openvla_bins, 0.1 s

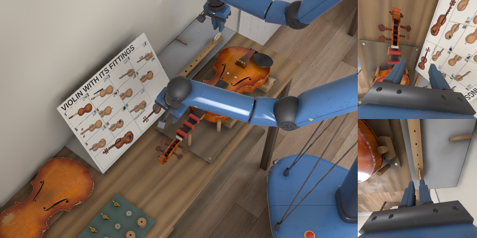R 160 -369 2003, 14 49 86, -83 -42 37, 15. L -39 -22 1653, -18 28 94, -80 -60 3, 62. Base. Camera 2378, -2 -57 -82

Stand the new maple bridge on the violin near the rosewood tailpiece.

127 129 131 128 130 130 41 125 130 125 126 127 131 168 128 128 128
